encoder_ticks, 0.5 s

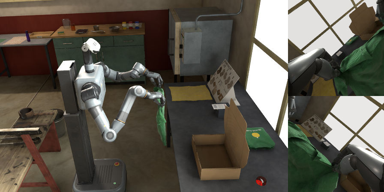R joints 17 25 -19 135 11 -85 27, 549 -139 237, 35 8 -93, 91 20 36, 0, tips 15 42 124, 24 53 125, 6 55 126, -13 48 121. L joints 21 50 -24 137 23 -73 44, 552 146 237, 35 -9 -93, -90 23 -36, 0, tips 15 -40 124, 24 -54 126, 6 -55 124, -13 -48 121. Torso joints 633. Base. Camera 440 -1769 1210, 0 88 -48, 100 -2 -4
2244,2337,1831,3588,2169,1085,2359,0,15,42,124,24,53,125,6,55,126,-13,48,121,2282,2618,1776,3606,2307,1213,2550,0,15,-40,124,24,-54,126,6,-55,124,-13,-48,121,633,0,0,2048

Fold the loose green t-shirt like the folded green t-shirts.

2262,2326,1806,3464,2205,1044,2365,0,21,76,106,22,31,115,6,41,119,-13,47,121,2329,2586,1705,3488,2359,1159,2542,0,22,-73,106,22,-31,115,6,-46,120,-12,-48,121,633,0,0,2048
